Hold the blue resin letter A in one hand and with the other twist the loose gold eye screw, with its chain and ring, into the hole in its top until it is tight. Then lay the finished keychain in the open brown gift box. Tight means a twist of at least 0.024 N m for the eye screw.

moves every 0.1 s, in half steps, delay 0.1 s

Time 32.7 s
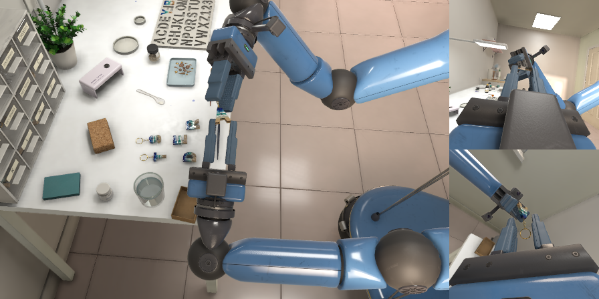C555 R504627366481521404449415491030e575667416 L506629359510445583599504491024e580653306

R501498496470452520500
R501500496470464561500
R501500498475480582500
R501500498479494592500
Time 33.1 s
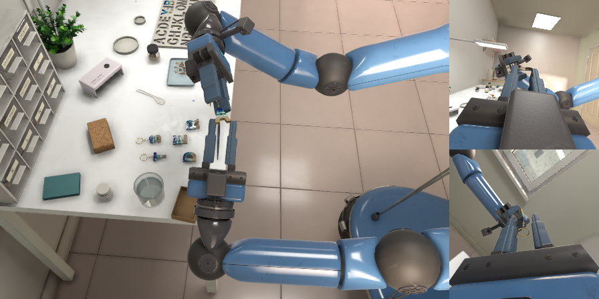C555 R504627365517500401466406495030e568656416 L506629359510445583599504491024e580653306

R500500500480502595500
R500498500480502595500
R500500500480502595500
R500500500480502595500
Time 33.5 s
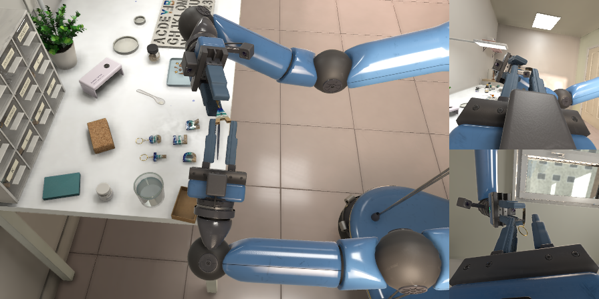C555 R504627365520498402535407510030e568654415 L506629359510445583599504491024e580653306

R500500500482504595500
R500498500482504595500
R502498500480502595500
R502500500480502594500
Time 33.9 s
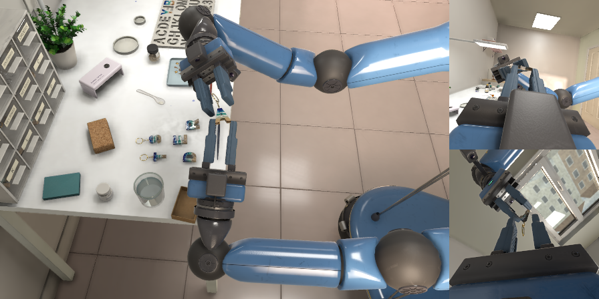C555 R504627365520498402588455519030e568654415 L506629359510445583599504491024e580652306

R500500500480502594500
R500500500480502595500
R500498500482502595500
R500498500482502593500
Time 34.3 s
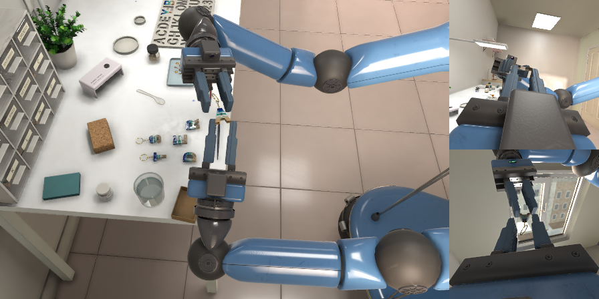C555 R504627365520497402594527519030e568654415 L506629359510445583599504491024e580652306

R502498500480502595500
R502500500480502595500
R500500500480502594500
R500500500480502594500
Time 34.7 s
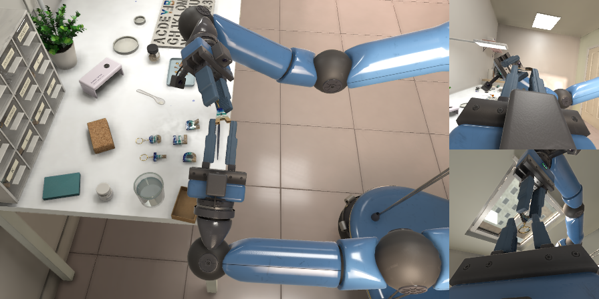C555 R504627365520498402552585509030e568654415 L506629359510445583599504491024e580653306

R500498500480502595500
R500498500481502591500
R500498500488502559500
hold
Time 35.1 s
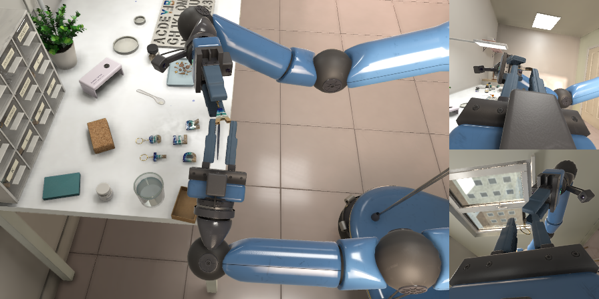C555 R504627365520498402484599495030e567654415 L506629359510445583599504491024e580653306

hold
R502500501500500500500
hold
R500500500500500500470
